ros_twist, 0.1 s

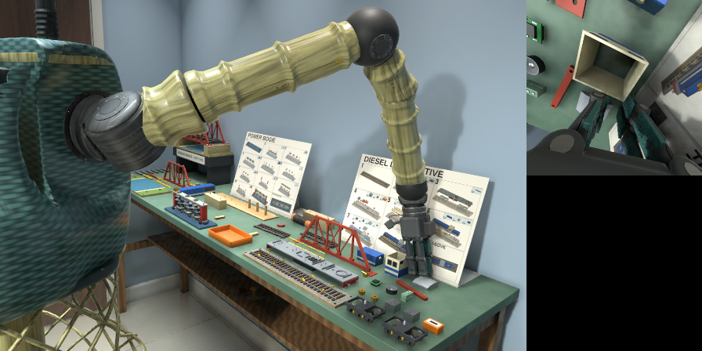R 667 -688 29, -10 -23 -97, 98 -19 -6, 21. Base. Camera -486 -907 529, 82 53 -22, 55 -84 3

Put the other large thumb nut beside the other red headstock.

twist: {linear: {x: 0.002, y: -0.004, z: 0.029}, angular: {x: 0.00, y: 0.00, z: 0.00}}
gripper: {position: 0.017}
cmd_vel: {linear: {x: 0.000, y: 0.000}, angular: {z: 0.00}}
